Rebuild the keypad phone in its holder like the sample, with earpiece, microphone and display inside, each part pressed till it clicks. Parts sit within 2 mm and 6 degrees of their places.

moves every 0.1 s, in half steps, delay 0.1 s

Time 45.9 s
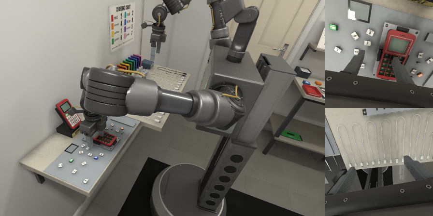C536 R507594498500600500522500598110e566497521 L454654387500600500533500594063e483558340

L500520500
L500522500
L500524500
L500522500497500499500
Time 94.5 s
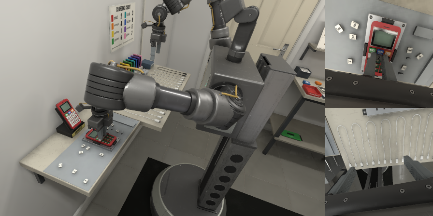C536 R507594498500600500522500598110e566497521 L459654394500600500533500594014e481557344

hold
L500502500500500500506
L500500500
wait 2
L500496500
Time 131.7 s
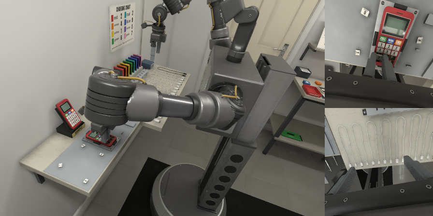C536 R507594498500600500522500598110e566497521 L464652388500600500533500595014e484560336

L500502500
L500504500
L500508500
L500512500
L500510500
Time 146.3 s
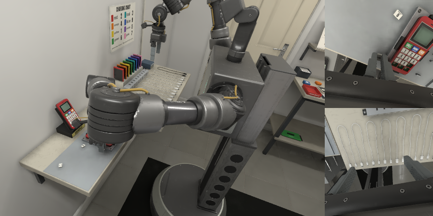C536 R507594497500600500522500598110e566497521 L464652379500600500495500600011e487562327

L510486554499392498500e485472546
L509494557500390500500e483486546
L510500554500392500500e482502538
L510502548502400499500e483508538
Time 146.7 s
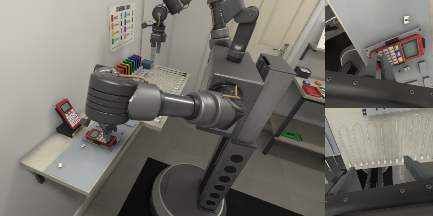C536 R507594498500600500522500598110e566497521 L466650390500600500428500569011e484559337

L506502539502422499500
L505506526500448500500
L504508514500472500500
L500508504
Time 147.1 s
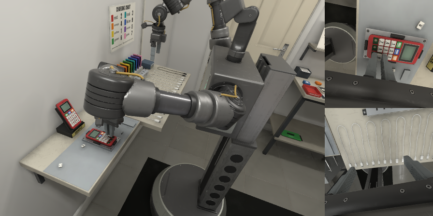C536 R507595498500600500522500598110e566497521 L467652396500600500406500534011e481561341

hold
hold
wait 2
L503502501500498500500
L503504501
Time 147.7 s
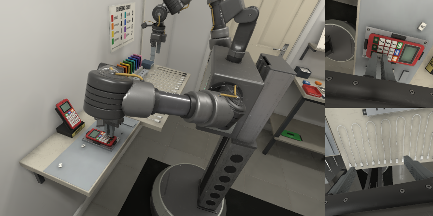C536 R507594498500600500522500598110e566497521 L467652396500600501406500533011e481561341

L500510500
L500512500
L500510500
L500506500
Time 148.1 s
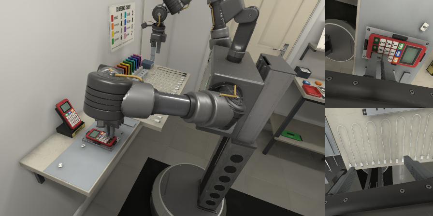C536 R507594498500600500522500598110e566497521 L467654396500600501405500532011e481562342

hold
hold
hold
L500502500500500500510
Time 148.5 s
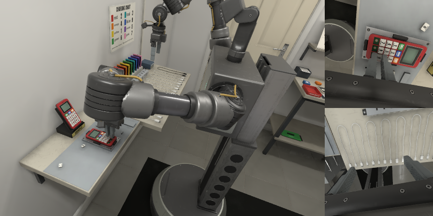C536 R507594498500600500522500598110e566497521 L467654396500600501405500532011e481563341

L500500500500500500506
hold
hold
L500496500
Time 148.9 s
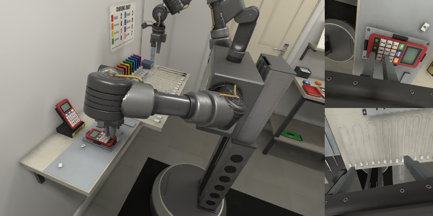C536 R507594498500600500522500598110e566497521 L467654396500600501405500532016e481562341

L500494500
L494494502
L489496505
L487498505
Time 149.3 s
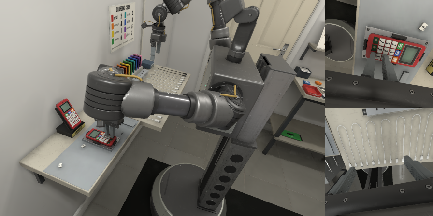C536 R507594497500600500522500598110e566497521 L466653397500600501405500532017e481562342

L489502505
L493508503
L496512502
L500512500
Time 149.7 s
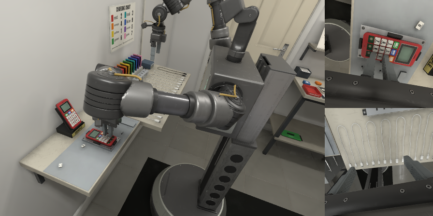C536 R507594498500600500522500598110e566497521 L464654398500600501405500532017e480563343

L500514500
hold
hold
L500506500
L499498498
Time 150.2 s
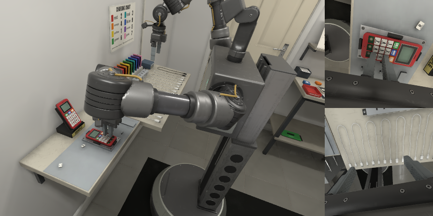C536 R507594498500600500522500598110e566497521 L464654397500600500405500532016e480563343

L499490498
L496482495500498500500
L484484483500490500500
L467492464500482500500
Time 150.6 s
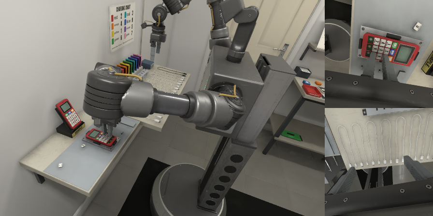C536 R507594498500600500522500598110e566497521 L463652396500600500405500530017e481562342

L444498435500468500500e513500464
L424500413500458500500e515502459
L414500400500452500500e514508461
L411502399500450500500e510512472
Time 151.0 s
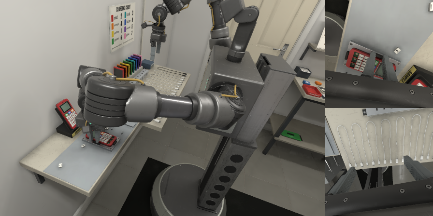C536 R507594497500600500522500598110e566497521 L449651380501600501400500504017e484562334

L411502399498450501500
L417502407498454501500
L434512426499462503500
L453522446499474503500
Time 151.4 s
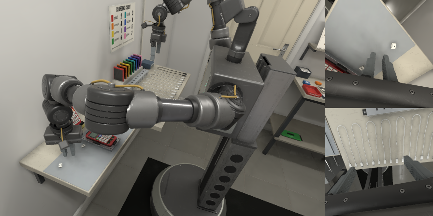C536 R507594498500600500522500598110e566497521 L432652362500600501404501471017e484566333

L474524470498486501500
L489518489
L498510501
hold
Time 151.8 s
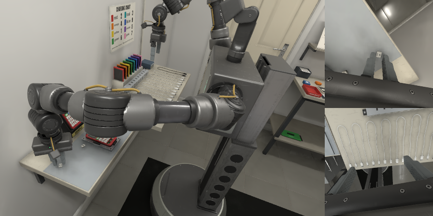C536 R507594498500600500522500598110e566497521 L429656358500600500406500466017e482569334

L500500500
hold
hold
L500502500
L500504500
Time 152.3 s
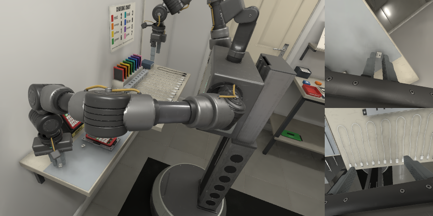C536 R507594497500600500522500598110e566497521 L429656357500600500406500466017e482569334

L500510500
L500514500
L500514500
L500510500
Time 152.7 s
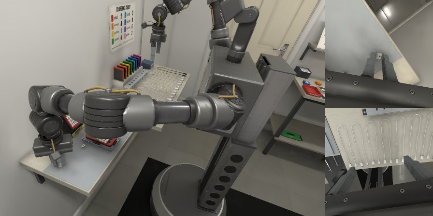C536 R507594497500600500522500598110e566497521 L429659357500600500406500466017e482570334

hold
hold
L500498500500498500492
hold
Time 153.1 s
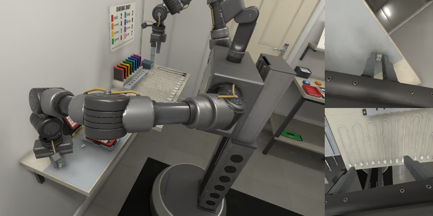C536 R507594498500600500522500598110e566497521 L429659357500600500406500465017e482571334

L501500502
hold
hold
hold
L508492503501504502500
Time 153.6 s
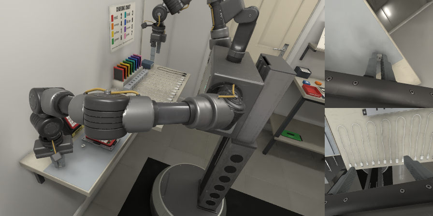C536 R507594498500600500522500598110e566497521 L429659358500600500406500465011e482571334

L519482514501510502500
L545466533500524500500
L571454555499536498500e519456479
L594460573500548500500
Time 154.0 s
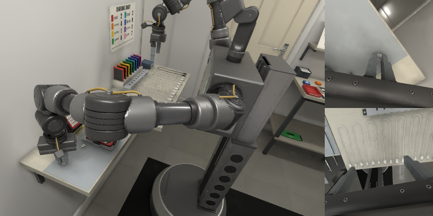C536 R507594497500600500522500598110e566497521 L435655362500600500403500476011e485566330

L607476583500554500500
L612490585499556498500
L606498581499554498500
L587502567501544497500
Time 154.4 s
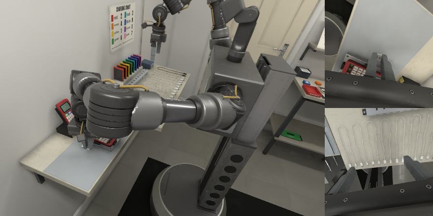C536 R507594497500600500522500598110e566497521 L456650379499600500401499513011e486561330

L562506549501532497500e492492521
L536508528501518497500
L515510511
hold
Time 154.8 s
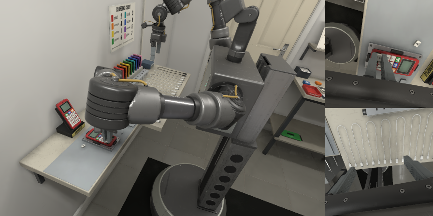C536 R507594498500600500522500598110e566497521 L467651387500600500405500532011e485561333

hold
hold
L501500502500502500500
hold
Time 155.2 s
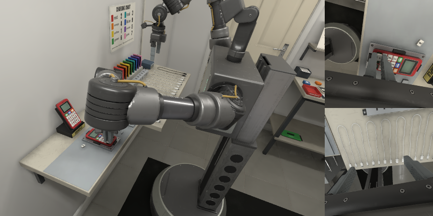C536 R507594497500600500522500598110e566497521 L467652387500600500405500532011e485561333

L500500500
hold
L499502498
L499506498
L500512500
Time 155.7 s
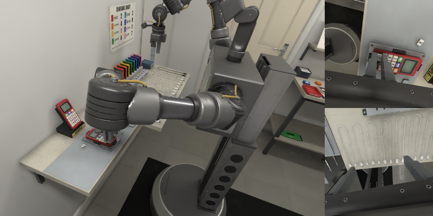C536 R507594497500600500522500598110e566497521 L467652387500600500406500533011e484562333

L500512500
L500510500
hold
hold
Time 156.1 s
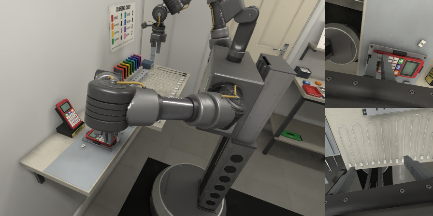C536 R507594498500600500522500598110e566497521 L467654387500600500406500533011e484563333

hold
L500502500500500500506
L500500500
hold
L500500500
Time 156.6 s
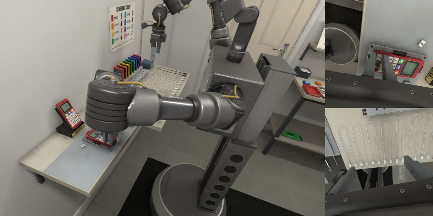C536 R507595498500600500522500598110e566497521 L467654387500600500406499533016e484563333

L500496500
L500494500
L494494502
L491496504
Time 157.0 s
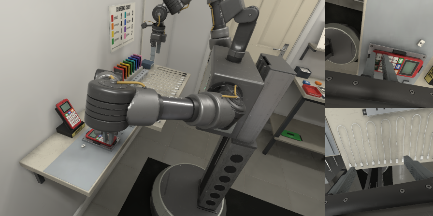C536 R507594498500600500522500598110e566497521 L467653387500600500406500533017e484562333

L487498505
L487502505
L491508504
L498512501
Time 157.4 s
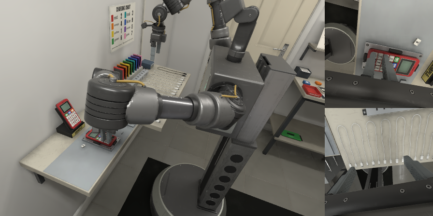C536 R507594498500600500522500598110e566497521 L464654388500600500406500533017e483562335

L502512499
L502514499
hold
hold
L500508500
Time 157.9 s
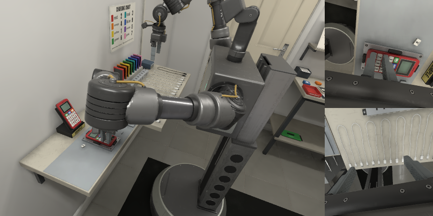C536 R507594498500600500522500598110e566497521 L464654388499600500406499533016e483563335

L500502500
L500492500
L499482498500496500504
L493482499500486500500
L486492497500472500500
